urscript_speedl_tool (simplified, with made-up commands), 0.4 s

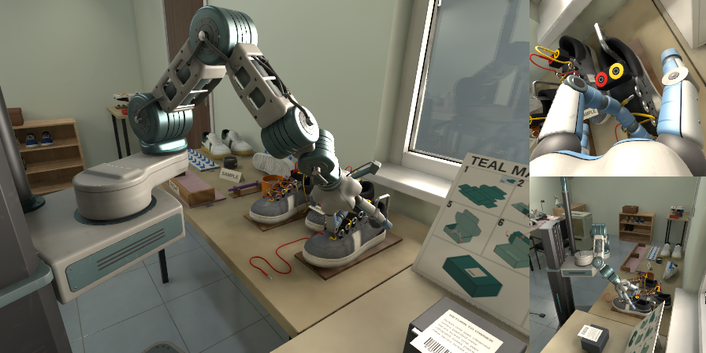R 211 355 685, 43 75 50, -47 66 -58, 0, tips 0 -7 128, 98 0 156, 0 8 128, -98 0 155. Base. Camera 456, 0 35 94, 100 0 0

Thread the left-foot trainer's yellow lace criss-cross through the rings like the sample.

speedl(in_tool([0.039, -0.006, 0.001, 0.04, 0.12, 0.28]), a=5)
rq_move(255)
set_thumb([0.000, 0.000, 0.000])
set_index([0.000, 0.000, 0.000])
set_middle([0.000, 0.000, 0.000])
set_ring([0.000, 0.000, 0.000])
set_base([0.000, 0.000, 0.000])
